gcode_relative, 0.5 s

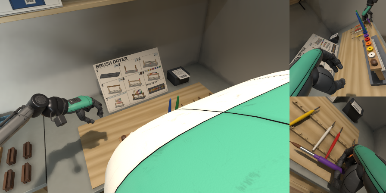R 431 -566 40, 0 -4 -100, 100 2 0, 1, tips 18 35 106, 19 58 108, 6 45 63, -10 42 56, -22 42 51. L 554 98 250, 2 -27 -96, -35 90 -26, 22, tips 15 -28 124, 24 -65 125, 7 -65 125, -10 -40 66, -21 -39 60. Base. Camera 41 96 763, 69 -30 -66, -43 -90 -5

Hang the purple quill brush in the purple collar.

T1 G91 G1 X54.2 Y34.5 Z94.9 A-16.2 B-0.5 C5.4 S0.0
T1 M100 (index) -0.1 -1.6 0.2
T2 G91 G1 X0.0 Y0.0 Z0.0 A0.0 B0.0 C0.0 S22.9
